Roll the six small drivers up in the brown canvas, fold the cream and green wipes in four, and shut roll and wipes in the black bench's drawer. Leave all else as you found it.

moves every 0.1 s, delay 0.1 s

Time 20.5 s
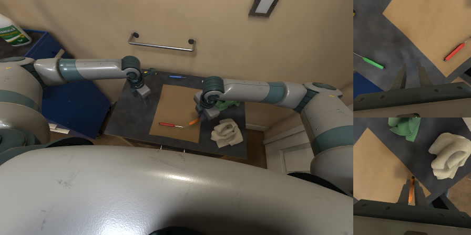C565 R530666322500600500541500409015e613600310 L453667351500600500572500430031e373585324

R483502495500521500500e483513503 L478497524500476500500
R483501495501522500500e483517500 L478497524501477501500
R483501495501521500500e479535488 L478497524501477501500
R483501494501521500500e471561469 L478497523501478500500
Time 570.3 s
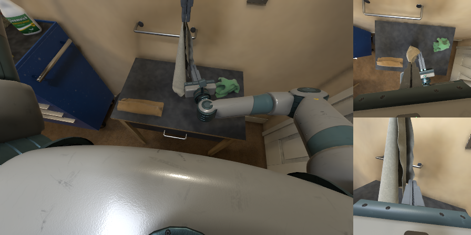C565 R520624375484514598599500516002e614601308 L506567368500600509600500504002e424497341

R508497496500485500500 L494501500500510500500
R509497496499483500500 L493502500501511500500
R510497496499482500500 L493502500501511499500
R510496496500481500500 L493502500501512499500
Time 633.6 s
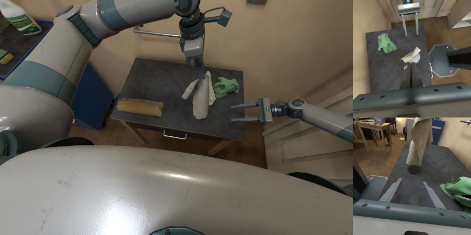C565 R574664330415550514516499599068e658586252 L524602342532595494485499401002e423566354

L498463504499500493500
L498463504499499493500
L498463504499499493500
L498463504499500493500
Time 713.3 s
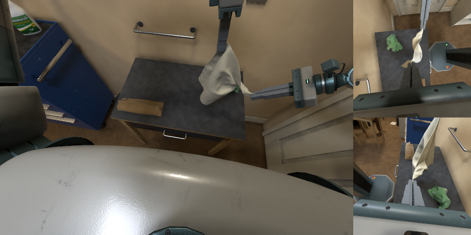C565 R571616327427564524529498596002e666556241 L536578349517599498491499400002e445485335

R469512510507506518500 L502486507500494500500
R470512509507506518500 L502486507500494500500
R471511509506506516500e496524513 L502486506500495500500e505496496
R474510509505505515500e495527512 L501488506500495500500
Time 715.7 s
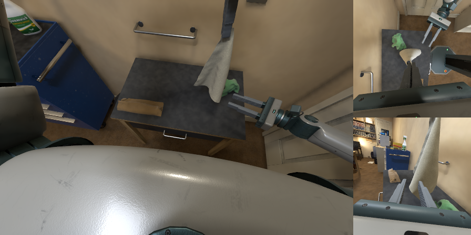C565 R559627329419519555556498583040e660585227 L538571354516599499502499400002e447483332

R509508492504510506500e480535459
R510508492504511506500e476537457
R510508493504510505500e475535461
R508506494503508504500e479527469
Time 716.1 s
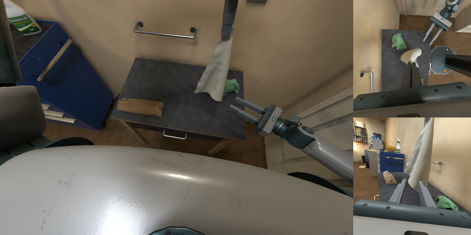C565 R563630327424511564564499577040e655596214 L538571354516599499502499400002e447483333

Re486517482
hold
hold
hold
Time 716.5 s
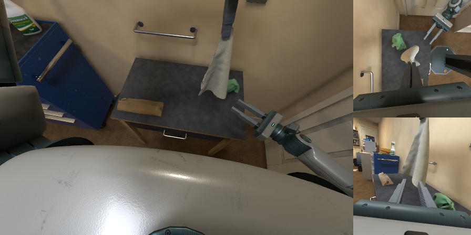C565 R565632326428507569569499572040e649603206 L538571354516599499502499400002e447483333

R499499499
hold
hold
R498499499 L498499499
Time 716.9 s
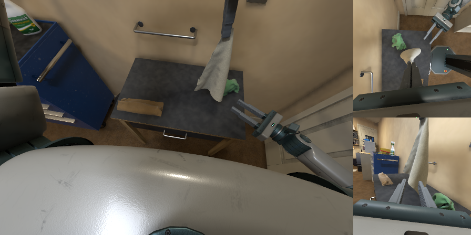C565 R565632326428507569569499572040e649603206 L538571354516599499502499400002e447483333

R497499499 L496499499
hold
hold
hold
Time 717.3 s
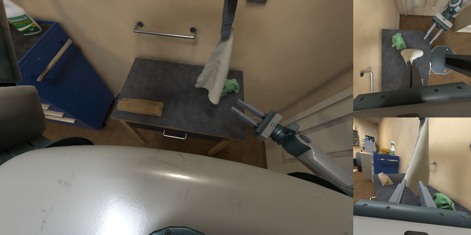C565 R565632326428507569569499572040e649603206 L538571354516599499502499400002e447483333

hold
hold
hold
hold
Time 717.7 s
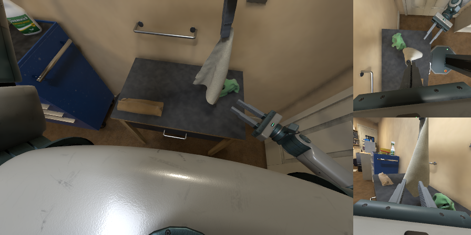C565 R564632326428507569569499572040e649603206 L538571354516599499502499400002e447483333

hold
hold
hold
hold
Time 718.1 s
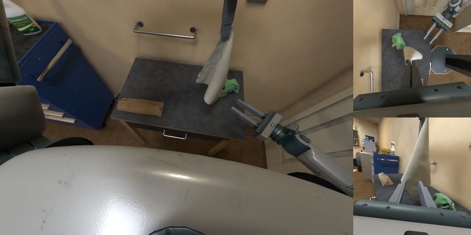C565 R564632326428507569569499572040e649603206 L538571354516599499502499400002e447483333

hold
hold
hold
hold
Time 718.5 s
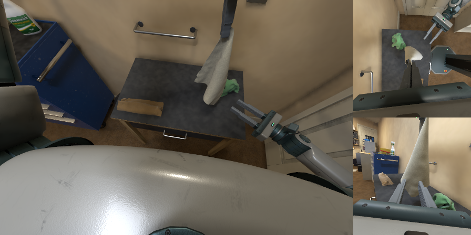C565 R564632326428507569569499572040e649603206 L538571354516599499502499400002e447483333

hold
hold
hold
hold
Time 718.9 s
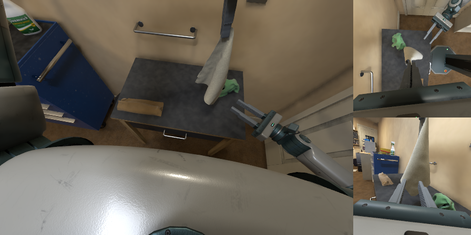C565 R564632326428507569569499572040e649603206 L538571354516599499502499400002e447483333

hold
hold
hold
hold
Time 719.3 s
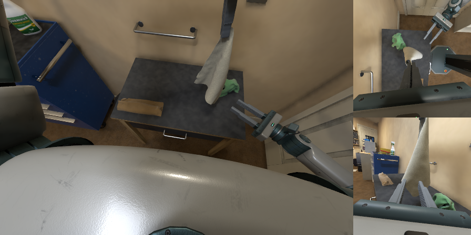C565 R564632326428507569569499572040e649603206 L538571354516599499502499400002e447483333

hold
hold
hold
hold
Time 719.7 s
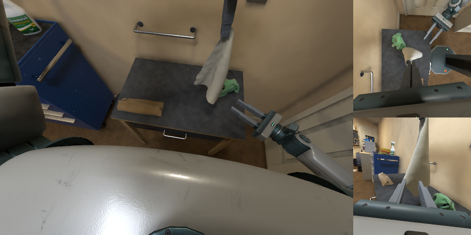C565 R564632326428507569569499572040e649603206 L538571354516599499502499400002e447483333

hold
hold
hold
hold
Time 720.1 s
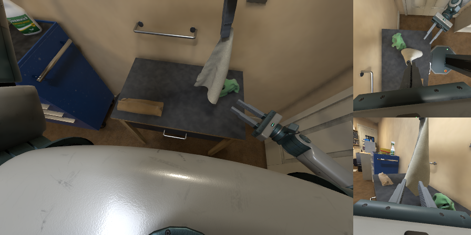C565 R564632326428507569569499572040e649603206 L538571354516599499502499400002e447483333

hold
hold
hold
hold
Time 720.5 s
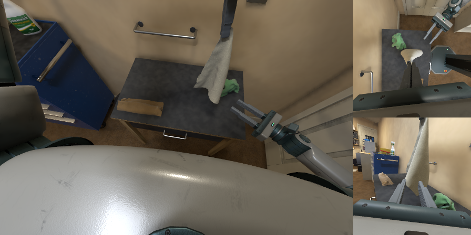C565 R564632326428507569569499572040e649603206 L538571354516599499502499400002e447483333

hold
hold
hold
hold
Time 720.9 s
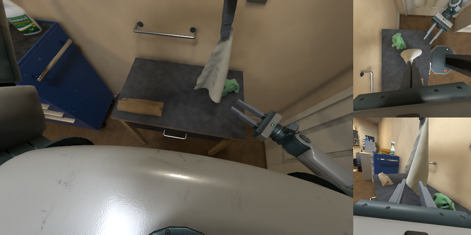C565 R564632326428507569569499572040e649603206 L538571354516599499502499400002e447483333

hold
hold
hold
hold
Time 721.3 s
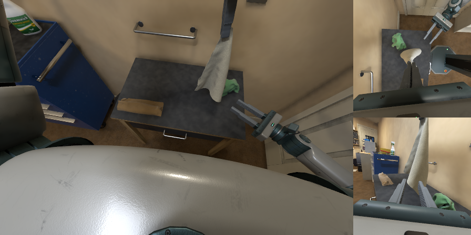C565 R564632326428507569569499572040e649603206 L538571354516599499502499400002e447483333

hold
hold
hold
hold
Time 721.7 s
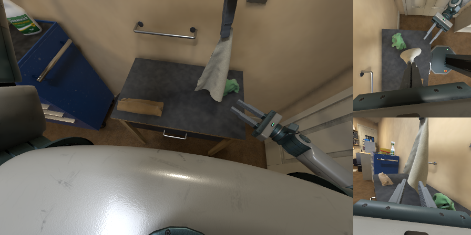C565 R564632326428507569569499572040e649603206 L538571354516599499502499400002e447483333

hold
hold
hold
hold
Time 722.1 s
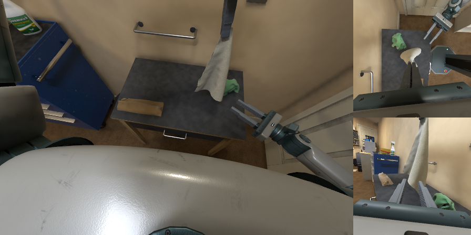C565 R564632326428507569569499572040e649603206 L538571354516599499502499400002e447483333

hold
hold
hold
hold
L498499499501503501500
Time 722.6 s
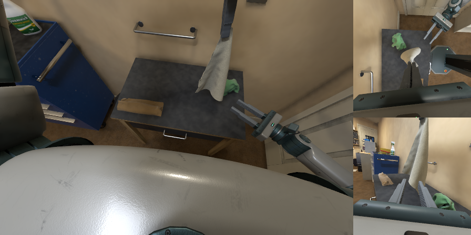C565 R564632326428507569569499572040e649603206 L538571354516599499502499400002e447483333

L498499500501506503500
L497499500501510505500
L497499501502513507500
L497499501502515508500
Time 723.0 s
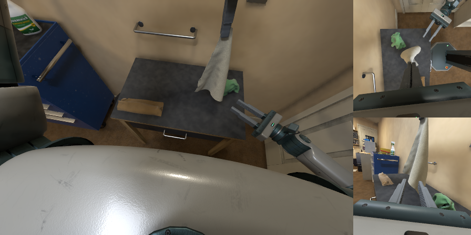C565 R565632326428507569569499572040e649603206 L537571355512599499495500400002e448483333

L497499501502516509500e521504501
L497499501502517509500
L496499502502517509500
L496499502503516509500
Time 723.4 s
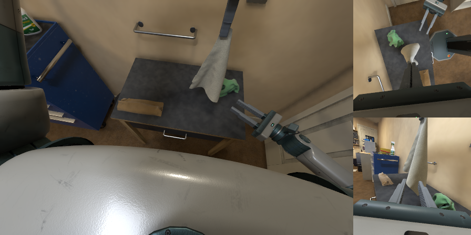C565 R564632326428507569569499572040e649603206 L537571355502600500476500403002e454485334

L496499502503516509500
L497499502504516508500e518501496
R499499500 L497499501504517508500
R499499501500499500500 L496499502504517508500
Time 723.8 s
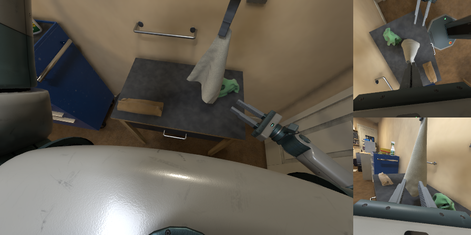C565 R564632326428507569569499572040e649603206 L536571356491600505455500410002e461485333

R499499501 L496499502505516508500
R499500503500498500500e499504506 L496499502505516507500
R500500504501497500500 L496499502506516507500
R500500504501496500500 L497499501506517507500e511496493
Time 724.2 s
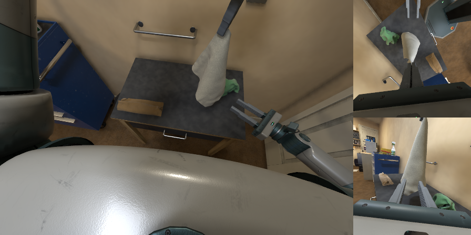C565 R564632327427507568568499573040e649604208 L535571358484598513439500421002e464485331

R500500504500496500500e499505509 L497499501506517507500
R500500505500496500500e499505509 L497499502506516507500
R499500505500496501500e498507509 L497499502506516506500
R500500505500496500500e499506510 L496499502507516505500
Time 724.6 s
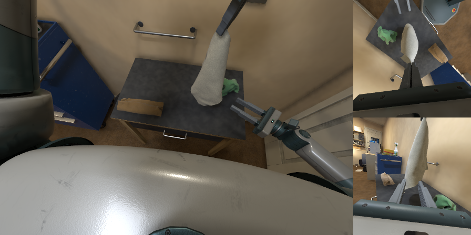C565 R565632329424506565565499576040e649605210 L534571358480596522427500432002e466484330

R499500505500496500500 L496499502507517505500
R500500505500496500500 L496499501507517505500
R500500505500496500500e497507509 L497499501507516504500
R500500505501496500500 L497499501508516504500
